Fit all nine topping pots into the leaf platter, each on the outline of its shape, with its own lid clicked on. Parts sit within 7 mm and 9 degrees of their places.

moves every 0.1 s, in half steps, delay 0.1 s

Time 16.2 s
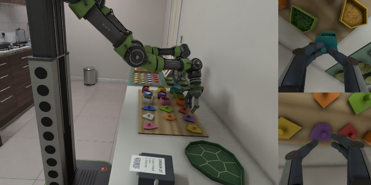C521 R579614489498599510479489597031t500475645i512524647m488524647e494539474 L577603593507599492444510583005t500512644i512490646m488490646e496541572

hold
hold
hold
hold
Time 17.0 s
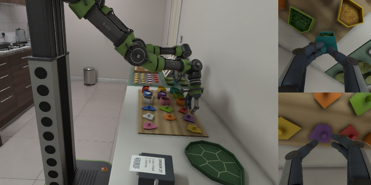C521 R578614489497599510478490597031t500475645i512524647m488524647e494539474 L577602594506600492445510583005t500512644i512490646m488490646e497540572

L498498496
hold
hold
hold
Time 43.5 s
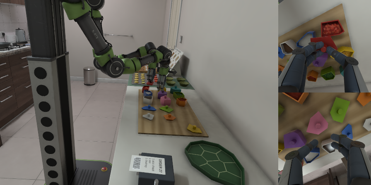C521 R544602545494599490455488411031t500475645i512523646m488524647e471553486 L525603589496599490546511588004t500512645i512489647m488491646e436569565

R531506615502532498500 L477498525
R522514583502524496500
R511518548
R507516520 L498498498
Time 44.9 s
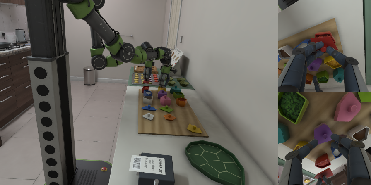C521 R550605566494599491439489421031t500475645i512523646m488524647e478541498 L521603594496600491544510589004t500512645i512489647m488491646e434569564

hold
hold
hold
R496516496t500505500i500496500m500495500 L498512498
R494532496 L500526498502498500500t500492497i500509496m500506498
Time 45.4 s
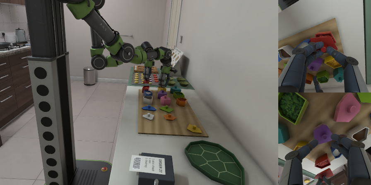C521 R550605565494599491439489421031t500475645i512523646m488524647e478541498 L521603594496600491544510589004t500512645i512489647m488491646e434569564

R494542496t500505500i500496500m500495500 L498540498
R496540498t500505500i500496500m500495500 L498544498
R498530498t500505500i500496500m500495500 L498542496
R498518498t500505500i500496500m500495500 L498538496t500493497i500507497
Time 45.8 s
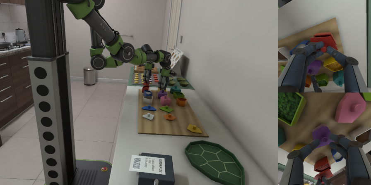C521 R549612565494599491439489421019t500482645i512519646m488517647e479541499 L521609594496600492543509590004t500512645i512490646m488491646e433570564

Rt500505500i500496500m500495500 L498530498t500494498i500506498m500504499
Rt500505500i500496500m500495500 L498526498
Rt500505500i500496500m500495500 L498522498
Rt500499500i500496500m500499500 L498518498
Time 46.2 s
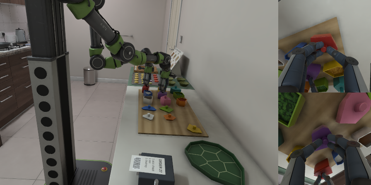C521 R549614565494599491439489421010t500487646i512514646m488513647e479541499 L521614594496600492543509590005t500512645i512490646m488491647e432569564

Ri500496500 L498518498i500507497m500505498
Ri500496500 Lt500493498i500508497m500506498
Ri500495500 Lt500492497i500508497
Rt500503499i500499500m500497499 Lm500506498
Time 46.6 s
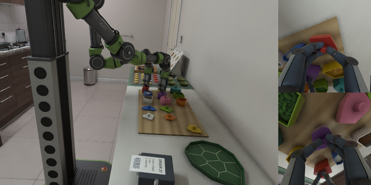C521 R549614565494599491439489421009t500485646i512510647m488512647e479540499 L521615594497600492543509590004t500511645i512490646m488491646e432569564

Rt500507497i500497498m500495498
Rt500508497i500497498m500494498
Ri500496498
R500498500m500494498
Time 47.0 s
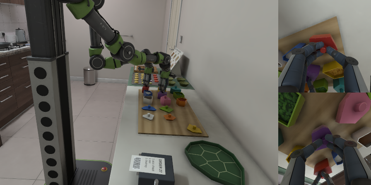C521 R549614565494599491439489421006t500487645i512510646m488511647e479540499 L522615594497600492543509590003t500511644i512490646m488491646e432570564

hold
R500498502
hold
R500498500
hold
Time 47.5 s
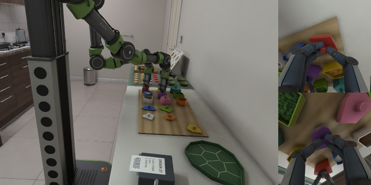C521 R549614565494599491439489421006t500487645i512510646m488511647e479540499 L522615594497600492543509590003t500511644i512490646m488491646e432570564

hold
R500488498 L496508496t500496499i500504499m500503499
R500472494 L496504496t500499500i500501500m500501500
R501440480500498500500 Lt500502500i500499500m500498500
R503414458500496500500 Lt500503500i500497500m500497500
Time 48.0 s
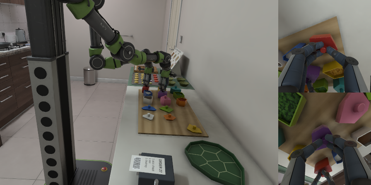C521 R550610564494599491440489421006t500487645i512510646m488511647e479541498 L522615594496600492543509590005t500512645i512489646m488491646e432570564

R506400420500492500500 L498504496t500504500i500496500m500496500
R509404382500488500500t500507498i500495498m500493498 L498500496t500509500i500491500m500488500
R512430352500484502500t500508497i500494497m500493497 L498488496t500515501i500487500m500484500
R513458336500482502500m500492497 L498474494t500517502i500490501m500487500
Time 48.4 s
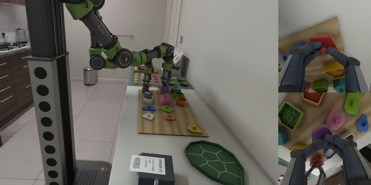C521 R551595548495600492444490418005t500488645i512509646m488511647e475550488 L521615594496600492543509590020t500518644i512482646m488481646e432570564

R513482330500482502500t500509497 L505452482i500495501m500494501
R515492330498482502500 L511440462t500501501m500500501
R515498330498482502500i500495498 L522448435500502500500t500497500m500501500
R515498330498482502500 L528468413t500496500
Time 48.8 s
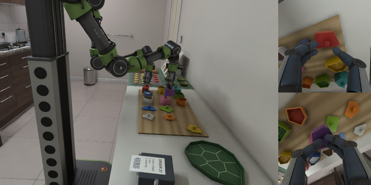C521 R554593521495599491453490412005t500488645i512509646m488511646e473556474 L523607589497600492543509590034t500527645i512476647m488476647e434569564

R515500328500480500500 L535484397
R515500330500480500500 L539494387
R515500330500482500500 L541496385t500499500
R515498332498482502500 L541498383498502500500
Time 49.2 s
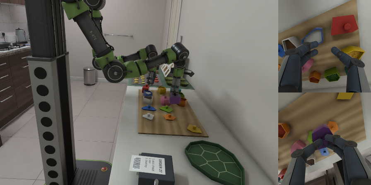C521 R557593492496600491463490408005t500488645i512509646m488511646e471559463 L530606571496600492544509589032t500525645i512476647m488476646e440569563

R513498332498482502500 L541498383
R513498332498482502500 L541498383
R513498332500482500500 L541498383498502500500
R515498332500482500500 L541498383
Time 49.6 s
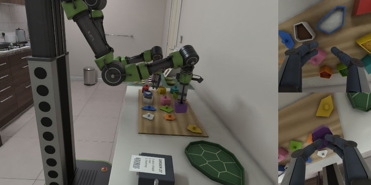C521 R560593464496599490473490404005t500488645i512509646m488511646e473558453 L537605552496600492545509589031t500525645i512476647m488476646e449567559

R515498332498482500500 L541500383
R515498334498482500500 L541498383498502500500
R513498334498482500500 L539498387
R513496334498482500500 L537498391
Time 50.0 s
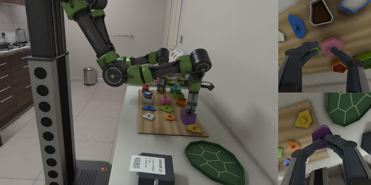C521 R563593436498599490483489402005t500488645i512509646m488511646e478555442 L544605532495600492546510588031t500525645i512476647m488476646e459564552

R513496336498482500500 L531500405
R514496344498482500500 L526504423498500500500
R510500372500486500500 L517516450
R505506406500490500500 L509528472
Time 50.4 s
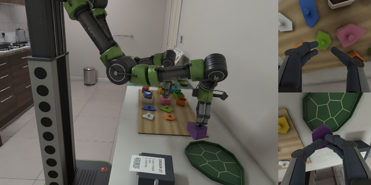C521 R566593410498599490493489401005t500488645i512509646m488511646e485547430 L549606518495600491546510588031t500525645i512476647m488476646e466560545

R502522446498494500500 L502536490
R499534476 L498538500
R498536494 L498530502
R498528500 L498520502
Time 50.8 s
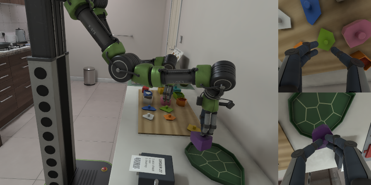C521 R566598403498599489496489401005t500488645i512509646m488511646e487545427 L550613516495599491546510588031t500525645i512476647m488476646e467560545

R498516500500500500500
R498506502
R498500502 L498500502
hold
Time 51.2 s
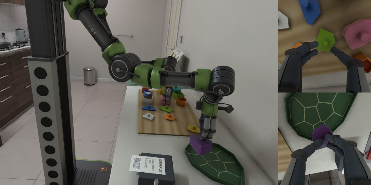C521 R566601402498599489496489401005t500488645i512509646m488511646e487544427 L550614516495599491546510588031t500525645i512476647m488476646e467560545

hold
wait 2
R496496504 L496500506
R496496506
hold
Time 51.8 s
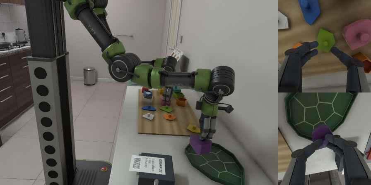C521 R566601403498599489496489401005t500488645i512509646m488511646e487545427 L550614517495599491546510588031t500525645i512476647m488476646e467560545

hold
hold
hold
R498506502502500504500 L498516504t500495500i500505500m500505500
R500516502504500506500 L500534504
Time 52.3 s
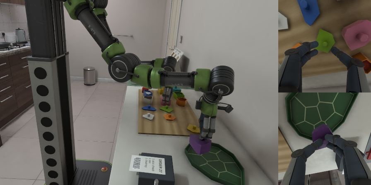C521 R566601403498599489496489401005t500488645i512509646m488511646e487545427 L550614517495599491546510588031t500524645i512476647m488476646e466560545

R500526504t500509496i500496499m500491496 L500544504i500505500
R498532504 L500542502t500495500i500505500m500505500
R496538504500500502500 L498530502t500496500i500505500m500505500
R496542502 L496518502t500495500i500505500
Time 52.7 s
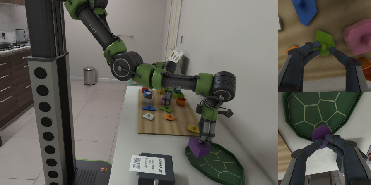C521 R566607403495599491496491400005t500488645i512510646m488510646e489543426 L550622517495599491546510588017t500518645i512483647m488483646e467560545

R498542502 Lt500495500i500505500m500505500
R498538502 Lt500495500i500505500m500505500
R498528502 Lt500495500i500505500m500505500
R496518502 Lt500500501i500506500m500502500
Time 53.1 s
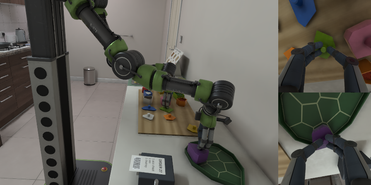C521 R566614403495599491496491400005t500488645i512510646m488510646e490541425 L550623517495599491546510588008t500513646i512488647m488487647e467560545

Lt500499500i500501500
R496502502 L498500502t500496498i500503498m500504498
Lt500491496i500505497m500506497
Lt500492497m500506498
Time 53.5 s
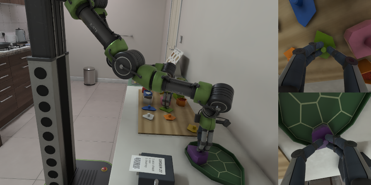C521 R566615403495599491496491401005t500488645i512510646m488510646e490541425 L550623517495599491546510588006t500512645i512490647m488488646e467560545

hold
hold
Lm500506498
hold
L500498500
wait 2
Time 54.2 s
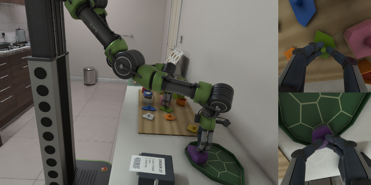C521 R566615403495599491496491401004t500489645i512510646m488511646e490541425 L550623517495599491546510588005t500512645i512490646m488488647e467560545

hold
R498500502t500506498m500493498 L498496502
R498502502t500502499i500499499m500498499 L498492502
Rt500499500i500501500m500501500 L498480502
Rt500498500i500502500m500502500 L500466504500502500500
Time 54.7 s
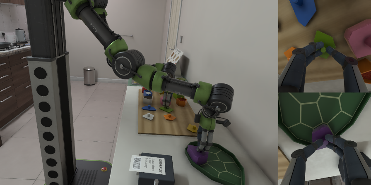C521 R566615403495599491496491401006t500488645i512510646m488511647e490541425 L550622517495599491546510588006t500512645i512490646m488488647e467560545

R498492502t500497500i500504500m500503500 L504450512500504500500
R498478502t500496500i500505500m500504500 L511440522500508500500
R498450502t500489500i500513500m500512500 L519434535500512500500
R496428504498498496500i500511501 L525432551500516502500
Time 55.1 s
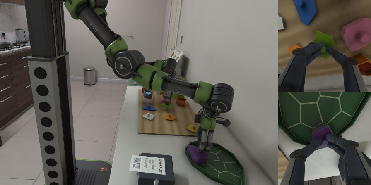C521 R566613403495599491496491400013t500484645i512514646m488515646e490542426 L551614519495599491548510587005t500512645i512490646m488488647e467560546

R488430512494490484500m500508500 L534438565500522500500
R481448523487476470500m500503500 L542448577500526500500
R467472543477454455500i500501500 L546464583500528500500
R456488559466432447500 L548476587500528500500
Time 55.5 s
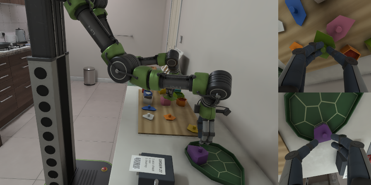C521 R565603405507599487503486401031t500475645i512523647m488524647e480551431 L557605529493599491559511580005t500512645i512490646m488488647e470559549

R446498576461412449500 L548488587500528500500
R440502586455402459500 L548494587500528500500
R440502588451396471500 L548498587500530498500
R442502588450396483500 L548500587500530498500t500493497m500507497
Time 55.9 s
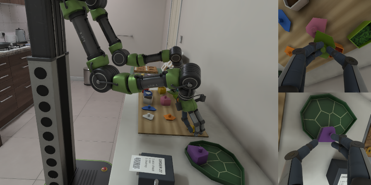C521 R559603415539590478536463414031t500475645i512524647m488524647e463562440 L565603542492599492570511571005t500512645i512490646m488488647e474558553

R444502586450398493500 L548500587500530498500t500492497i500505498
R444502586452400499500 L548498585500528498500i500506498m500508497
R446502586452400503500 L544498579500526498500t500491496
R446500586452400507500 L538498571502524498500
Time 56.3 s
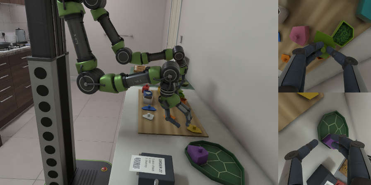C521 R549603431558580484573440468031t500475645i512524647m488524647e445568450 L574603557490599494582511556005t500511645i512490646m488488646e480555559

R448498583452400507500 L532498559502520498500
R448498583452400509500 L523498543500514500500i500507497m500508497
R450498583454398511500 L515498528500510500500
R452498583454398515500 L506498516
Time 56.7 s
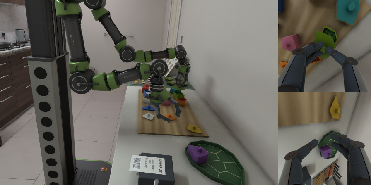C521 R541603445561579497576443530031t500475645i512524647m488524647e436569453 L580603567490599495588511547005t500511645i512490646m488488646e484552563

R454496583459396521500
R454496583459396527500
R456496583463394531500 L498498500500500498500
R456498585465392535500
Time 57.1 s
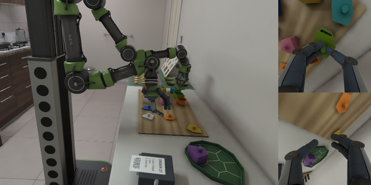C521 R533603460548587510548465580031t500475645i512524647m488524647e433569454 L580603568490599495588511545005t500511645i512490646m488488646e484552563

R458498585469390539500
R460500587471390543500
R460510585475390543500
R462524581479396541500
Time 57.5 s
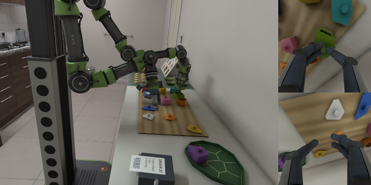C521 R526603474519597514495487599031t500475645i512524647m488524647e437569456 L580603568491599495588511546005t500511645i512490646m488488646e484553563

R468544567485414530500
R475556551491436520500
R483550530496462510500
R490536514500480504500
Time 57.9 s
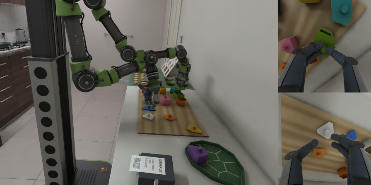C521 R521610485496600508451491587031t500475645i512524647m488524647e438569458 L580603568491599495588511546005t500511645i512490646m488488646e484553563

R494520504 L498498498
hold
R498502498
hold
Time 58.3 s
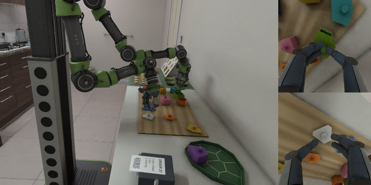C521 R520614486494599508447490584031t500475645i512524647m488524647e438569458 L580603568491599495588511546005t500511645i512490646m488488646e484553563

hold
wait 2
R498500496 L498496498
hold
hold
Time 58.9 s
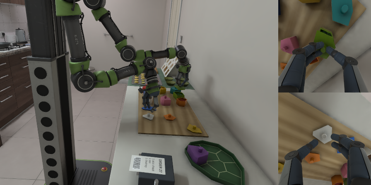C521 R520614486494599508447490584031t500475645i512524647m488524647e437569457 L580603568491599495588511546005t500511645i512490646m488488646e484553563

hold
hold
R498516500t500504500i500495500m500495500 L496512500
R498534500 L494526500498498498500
R498544500i500495500m500495500 L494540500
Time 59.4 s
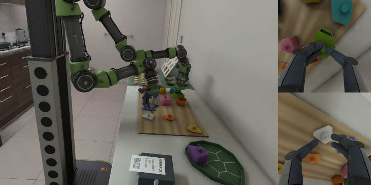C521 R520615486494599509447490584028t500477645i512522647m488522647e437569457 L580604568491599495588511546005t500511645i512490646m488488646e483553563

R498542500t500504500i500495500m500495500 L496544500
R498530500t500504500i500495500m500495500 L498542500
R498518498i500495500m500495500 L498538500
R498508498t500504500i500495500m500495500 L498532500
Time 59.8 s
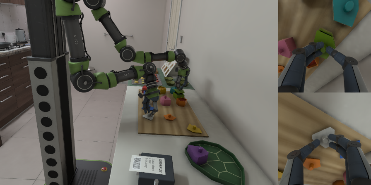C521 R520621486494599508447490584019t500481645i512517647m488517647e437569457 L580610568491599494588511546005t500511645i512490646m488488646e483553563

Rt500504500i500495500m500495500 L496528500
Ri500495500m500495500 L498524500
Rt500504501i500495500m500495500 L496522498
Rt500499501i500495500m500495500
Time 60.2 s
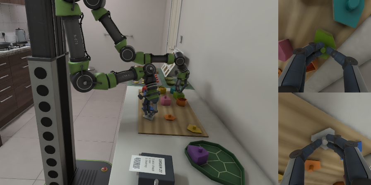C521 R520622486494599508447490584009t500485645i512511647m488511647e437569457 L580615568492599494588510546004t500511645i512490646m488488646e483553563

Rt500501499i500499499m500499499
Rt500504498i500497498m500497498
Rt500509496i500495497m500495497
Rt500510496i500493497m500493497 L494516498
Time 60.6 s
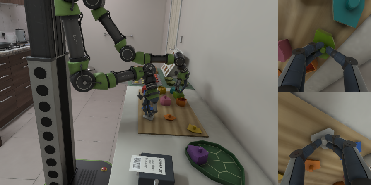C521 R520623486494599508447490584007t500485645i512509646m488510646e437569457 L581615568492600494588510546004t500510644i512490646m488488646e483553563

Lt500493498m500509497
hold
hold
R500500502m500493497
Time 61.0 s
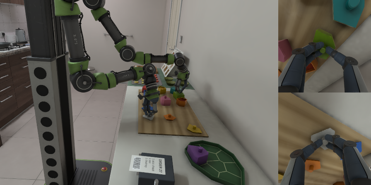C521 R520623486494599509447490584005t500487644i512509646m488510646e437569457 L581615568492600494588510546004t500510644i512490646m488488646e483553563

hold
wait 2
R500488500 L494510498t500495499i500505499m500507498
R500472500502502498500 L494506498t500498499i500502499m500502499
R500442504504512492500 Lt500501500i500499500m500499500
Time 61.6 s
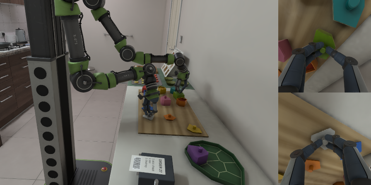C521 R520622486495599509447490584005t500487644i512509646m488509646e437569457 L580615568492600494588510546004t500510644i512490646m488488646e483553563

R496416510509528482500 Lt500502500i500498500m500498500
R493404522521554469500 L494504498t500503500i500497500m500497500
R489412532533580459500 L494500498t500505500i500496500m500496500
R487440540545598459500 L496488498t500513501i500488500m500489500
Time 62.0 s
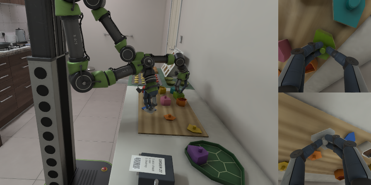C521 R520609488509598516463489592005t500487644i512509646m488509646e433569455 L580615568492599494588510546008t500512644i512488646m488485646e483553563

R489468544555606464500 L494474500t500515501m500491500
R491490546561606478500 L484442508t500513501m500494500
R493498548566606490500 L468416517t500504501i500497501
R495502548566604504500 L451410525500498500500t500499501
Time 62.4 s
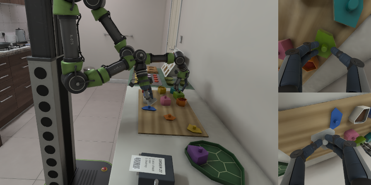C521 R520603495538588528509466594005t500487644i512509646m488509646e428570453 L579612568491599494588510546031t500526645i512477646m488477646e482554563

R495500550564602514500 L435420532500496500500
R497500552563600524500 L425440538500496502500
R500500554559600530500 L417458540500496502500
R500500554557600536500 L415476542500496502500
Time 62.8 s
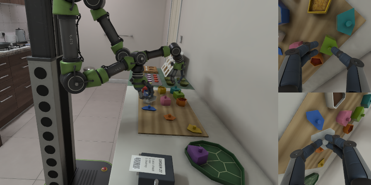C521 R520603504553579532557439555005t500487644i512509646m488509646e428570453 L570598573492600494587510548031t500525646i512477647m488477646e475558565

R502498554551600543500 L413488544500494502500
R504496554545600549500 L413494544
R504496556538602555500 L413496544500496502500
R506494558526606559500 L413498542500496502500
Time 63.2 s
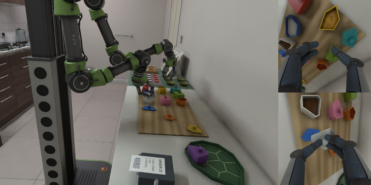C521 R520603514550583524586451487005t500487644i512509646m488509646e436569457 L555595582492599494586510550031t500525646i512477647m488477646e461564567

R506494558514608562500 L413500542502496502500
R508494558502612562500 L413500542502494502500
R508496558494614560500 L413500542
R508496558491616550500 L413498542500494502500
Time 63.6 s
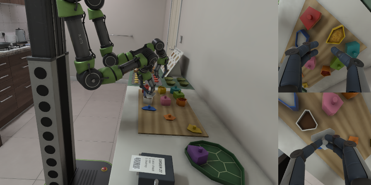C521 R521603524528596505571482432005t500487644i512509646m488509646e449566466 L541595589492599494584510553031t500525646i512477647m488477646e449567567

R508496556489618540500 L415498542
R506496554493618526500 L419498538500496500500
R503496552496616514500 L423498536500496500500
R503498548500610504500 L437498530
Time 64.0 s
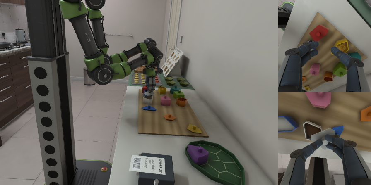C521 R522603533503599488516488402005t500487644i512509646m488509646e455563473 L527595596492599494583510555031t500525646i512477647m488477646e439569566

R503498544502600500500 L451498523
R503498532502574498500 L468498515502498502500
R501498522502548498500 L480500507
R500498508500526498500
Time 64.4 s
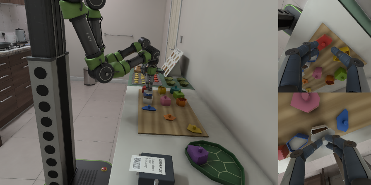C521 R523603540495599489465488407005t500487644i512509646m488509646e455563475 L519595600491599494582511556031t500525646i512477647m488477646e434569565

hold
hold
hold
hold
